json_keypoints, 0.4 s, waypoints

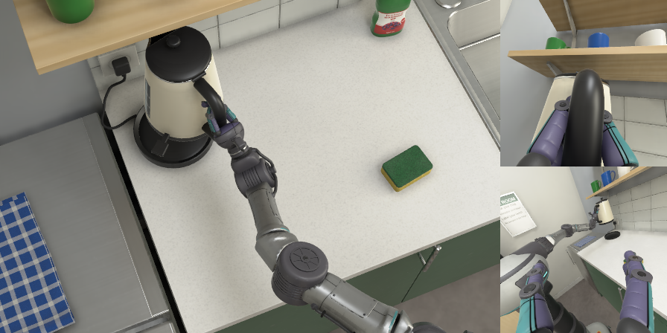R 361 -86 1281, -28 96 -7, 92 25 -29, 83, tips 0 -50 96, 8 49 97, -8 49 97. L 286 690 1267, 41 69 60, 85 -52 3, 0, tips 0 -13 90, 8 13 87, -8 16 87. Camera -337 330 2589, 37 17 -91, 40 -92 -1
{"right": {"points": [395.2, -200.4, 1289.7, 313.7, -98.5, 1296.1, 409.1, -72.6, 1266.5], "thumb": [0.0, -49.8, 96.1], "index": [7.6, 49.0, 96.9], "middle": [-7.6, 49.0, 96.9]}, "left": {"points": [237.2, 606.9, 1194.8, 294.4, 684.5, 1267.0, 277.4, 695.0, 1266.5], "thumb": [0.0, -12.5, 89.6], "index": [7.6, 13.3, 87.1], "middle": [-7.6, 16.0, 86.8]}}

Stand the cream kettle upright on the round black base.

{"right": {"points": [394.7, -202.2, 1289.5, 313.2, -100.3, 1296.0, 408.6, -74.3, 1266.6]}, "left": {"points": [244.6, 620.0, 1198.7, 295.2, 698.9, 1274.2, 277.5, 708.3, 1273.6], "thumb": [0.0, -21.8, 82.8], "index": [7.6, 30.0, 66.7], "middle": [-7.6, 24.7, 78.1]}}
